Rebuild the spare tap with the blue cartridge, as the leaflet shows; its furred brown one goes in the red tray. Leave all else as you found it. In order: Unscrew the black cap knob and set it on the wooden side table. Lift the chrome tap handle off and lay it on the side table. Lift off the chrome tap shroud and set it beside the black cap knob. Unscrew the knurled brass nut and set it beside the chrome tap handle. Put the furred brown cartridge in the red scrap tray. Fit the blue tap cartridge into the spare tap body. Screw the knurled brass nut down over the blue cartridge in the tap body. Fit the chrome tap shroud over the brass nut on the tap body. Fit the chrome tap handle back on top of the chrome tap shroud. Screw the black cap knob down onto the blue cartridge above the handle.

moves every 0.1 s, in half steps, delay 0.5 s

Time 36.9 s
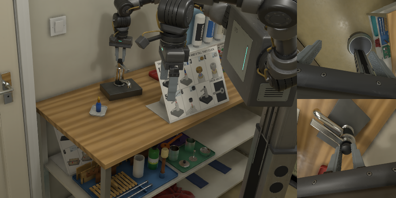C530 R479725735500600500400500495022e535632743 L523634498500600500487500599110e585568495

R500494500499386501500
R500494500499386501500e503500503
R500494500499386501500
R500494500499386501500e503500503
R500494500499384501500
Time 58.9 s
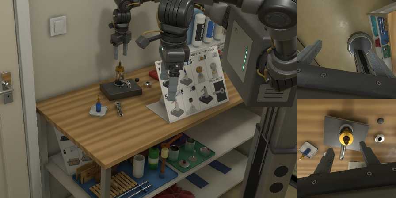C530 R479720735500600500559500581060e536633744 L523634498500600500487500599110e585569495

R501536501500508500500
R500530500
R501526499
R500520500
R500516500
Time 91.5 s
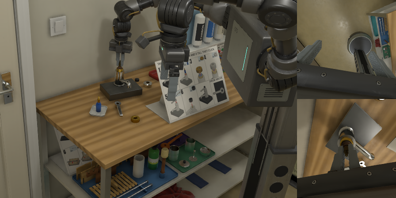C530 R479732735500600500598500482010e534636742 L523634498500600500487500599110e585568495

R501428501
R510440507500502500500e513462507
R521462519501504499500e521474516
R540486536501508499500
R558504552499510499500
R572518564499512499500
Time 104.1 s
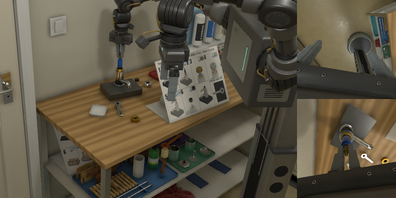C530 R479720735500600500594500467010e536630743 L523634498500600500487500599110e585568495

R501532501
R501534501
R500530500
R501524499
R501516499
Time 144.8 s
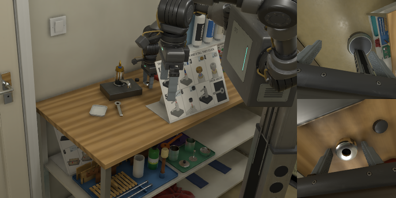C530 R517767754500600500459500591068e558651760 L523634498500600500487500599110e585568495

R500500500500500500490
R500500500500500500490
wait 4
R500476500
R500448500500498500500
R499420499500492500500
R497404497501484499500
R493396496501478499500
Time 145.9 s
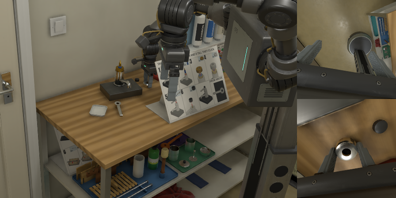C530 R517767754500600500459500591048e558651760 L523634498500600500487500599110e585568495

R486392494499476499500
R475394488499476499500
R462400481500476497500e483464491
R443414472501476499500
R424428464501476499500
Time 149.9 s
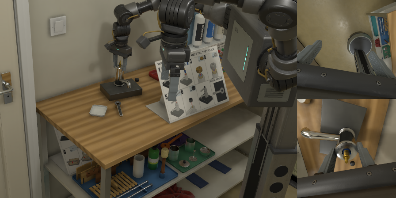C530 R479736735500600500417499556048e533640741 L523634497500600500487500599110e585568495

R500498500
R500494500
hold
hold
hold
R499500499
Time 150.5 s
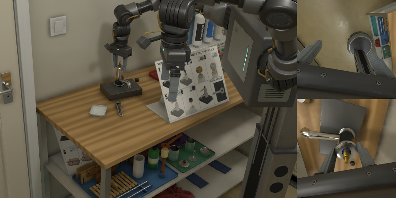C530 R479736735500600500417500556048e533640742 L523634498500600500487500599110e585569495

R499504499500500500520
R499506499
hold
hold
hold
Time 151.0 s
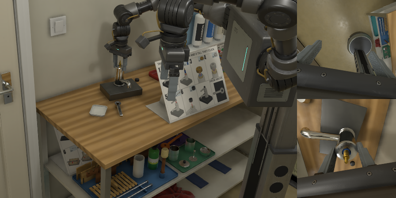C530 R479736735500600500417500556048e533640742 L523634498500600500487500599110e585568495

hold
R503494500
R503474500
R500450500e507466504
R500432500
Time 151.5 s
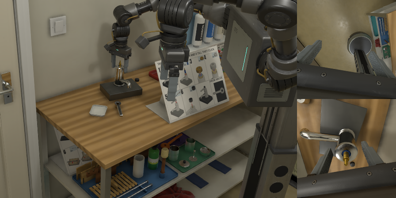C530 R478737735500600500417500556068e533640741 L523634498500600500487500599110e585568495

R499424499500500500484
R496434493500496500500
R488452481501490499500
R478484457503480497500
R470512434504470496500
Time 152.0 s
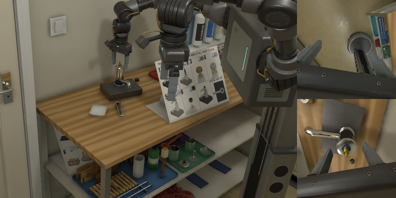C530 R478728735500600500417500556068e534635743 L523634498500600500487500599110e585568495

R474534415506464497500
R481546405506460497500
R495554402507458499500e460516444
R508558404507458499500
R520564411507458499500
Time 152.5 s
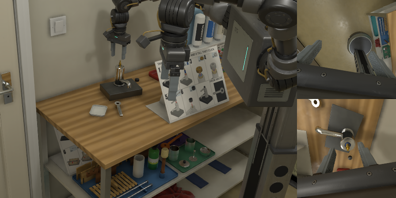C530 R475720727501600502410500544052e530630737 L523634498500600500487500599110e585568495

R527572419506458500500
R531580431506458500500
R532584447506460500500
R523582467504466502500
R513570485504472502500e500554489
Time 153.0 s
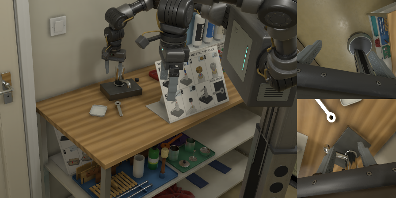C530 R474734703501600509400500509052e520636723 L523634498500600500487500599110e585568495

R506540497501484501500e500534494
R503514500e503512503
hold
hold
hold
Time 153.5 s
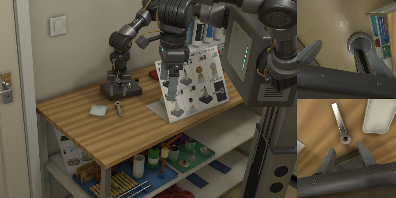C530 R480754691497599514403500476052e517648715 L523634498500600500487500599110e585568495

hold
R500516503
R500528506
R500534506
R498530504501502501500
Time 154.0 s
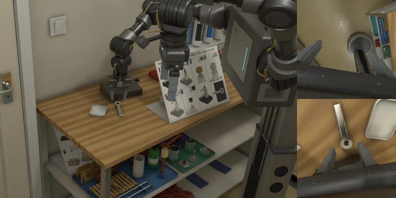C530 R480756691496599513403500474052e517650716 L523634498500600500487500599110e585568495

R500526503
R500520503
R499516501
R500512503
R500508503
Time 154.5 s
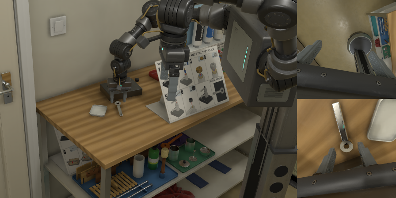C530 R480762692496599514403500475052e517654714 L523634498500600500487500599110e585568495

R500506503
hold
hold
R500498500500500500460
R500498500500500500460
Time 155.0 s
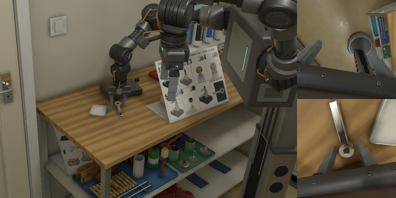C530 R480766693496599514403500475052e517657713 L523634498500600500487500599110e585568495

R500500500500500500460
R500500500500500500460
R500500500500500500468
hold
hold
hold
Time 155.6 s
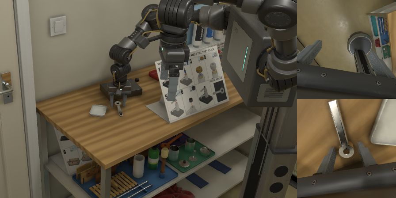C530 R480766693496599514403500475032e517657713 L523634498500600500487500599110e585568495

R501476499
R501448499
R499420501497496500500
R500404503494492497500e505432531
R500392508494490497500e508422534
R500390514494488497500
R499392528494488497500
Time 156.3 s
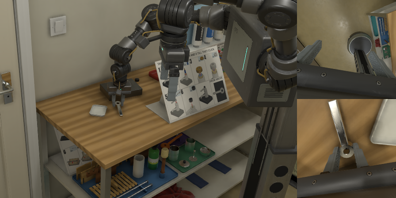C530 R480763693496599514403500475031e517654715 L523634498500600500487500599110e585568495

R500400544494488497500
R498416565494490497500
R497432583493490496500
R496450598493488496500
R496468603494488497500e537482545
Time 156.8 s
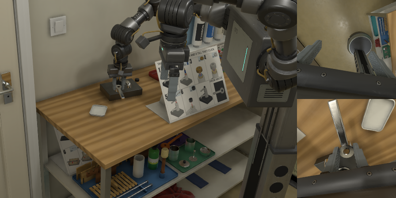C530 R480735696496600509406499466031e521636725 L523634498500600500487500599110e585569495

R496482606496490498500e532488536
R496492598496490498500
R498506579497492497500
R497512555499494499500
R498510530499496499500
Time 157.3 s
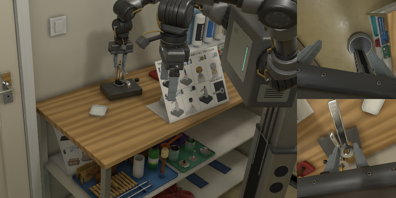C530 R479720714498600503410500457031e532627739 L523634498500600500487500599110e585568495

R500504511500498500500
hold
hold
hold
hold
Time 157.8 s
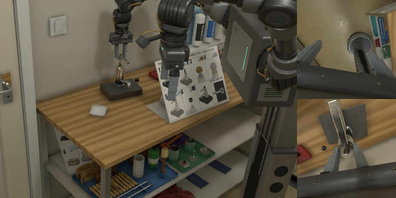C530 R479720735500600500413500451031e535628743 L523634498500600500487500599110e585568495

R500502500500504500500
R500506500500506500500
R501512499
R501516499
R500522500
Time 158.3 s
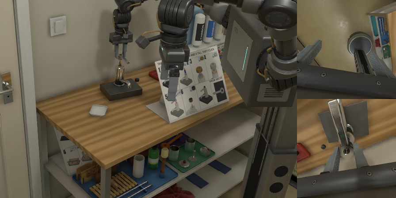C530 R479720735500600500413500451031e535628743 L523634498500600500487500599110e585568495

R500526500
R500526500
R500522500e500522503
R501518499
R500514500
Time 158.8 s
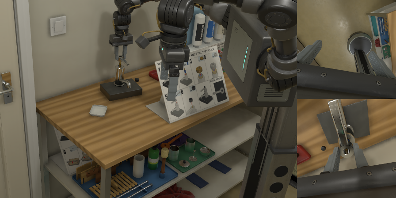C530 R479724735500600500412500453031e535630743 L523634498500600500487500599110e585568495

R500510500
R500508500
R500510500
R500514500
R500518500
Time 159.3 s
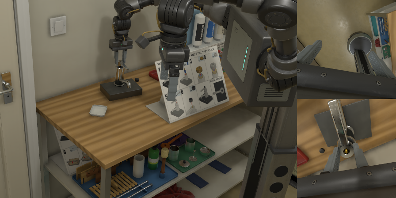C530 R479729735500600500412500453031e534635742 L523634498500600500487500599110e585568495

R500522500499500499500
hold
R500522500
hold
hold
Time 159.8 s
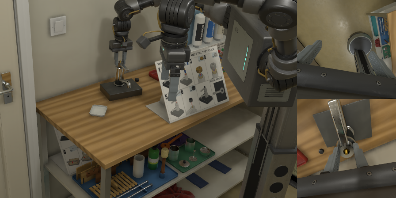C530 R479730735499600501412500453031e534635742 L524634497500600500487500599110e585568495

R500508500
R500496500
R500494500
hold
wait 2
R500500500
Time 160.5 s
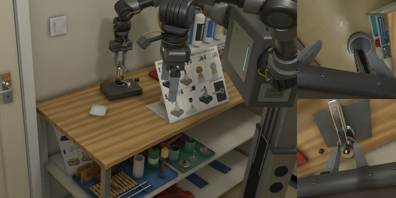C530 R479730735500600500412500453031e534635743 L523634498500600500487500599110e585568495

R500504500500500500521
R500506500
hold
hold
R500500500
hold
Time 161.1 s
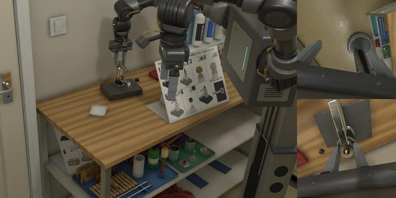C530 R479730735500600500412500453031e534635742 L523634498500600500487500599110e585568495

R501498499
hold
hold
hold
R500478500
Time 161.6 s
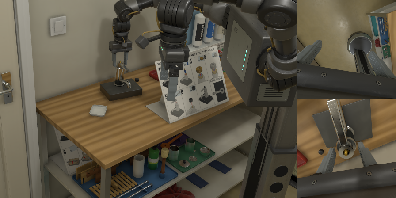C530 R478731736500600500412500453052e534636742 L523634498500600500487500599110e585568495

R500454500500500500492
R501438499500496500500
R508440500500490500500
R528454506500480500500
R551474518500466500500
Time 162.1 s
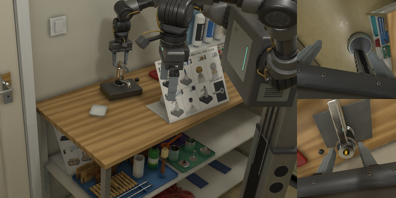C530 R479730735500600500412500453052e534635743 L523634498500600500487500599110e585568495

R568498537500454500500
R577514554499446499500e567500552
R572530570499440499500
R560540578500438500500
R542552576500440500500
